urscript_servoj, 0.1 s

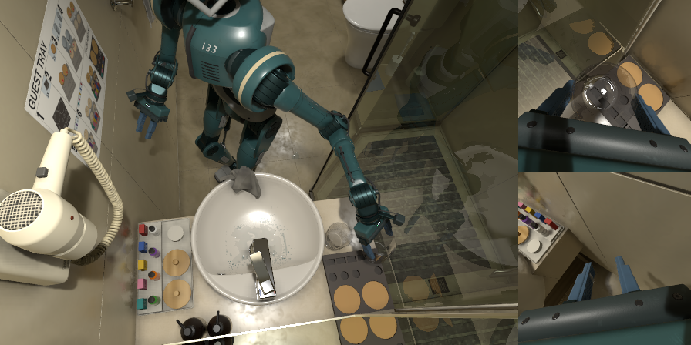R joints 13 13 -51 137 -9 -102 38, 368 -41 982, 66 14 -74, 20 -98 -1, 35. L joints -42 24 78 105 23 -78 41, 16 746 959, -6 64 -76, 99 10 1, 90. Torso joints 465. Base. Camera 458 641 1912, -29 -30 -91, -76 64 3
servoj([0.2305, 0.2206, -0.8841, 2.3870, -0.1648, -1.7864, 0.6709]) # right
rq_move(173) # right
servoj([-0.7328, 0.4146, 1.3639, 1.8356, 0.4091, -1.3642, 0.7106]) # left
rq_move(47) # left
set_torso([0.465])
set_base([0.000, 0.000, 0.0000])

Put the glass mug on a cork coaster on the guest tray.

servoj([0.2291, 0.2222, -0.8838, 2.3870, -0.1648, -1.7843, 0.6715]) # right
servoj([-0.6510, 0.5998, 1.2936, 1.5944, 0.4012, -1.3401, 0.7237]) # left
rq_move(67) # left
set_base([0.000, 0.000, -0.0003])
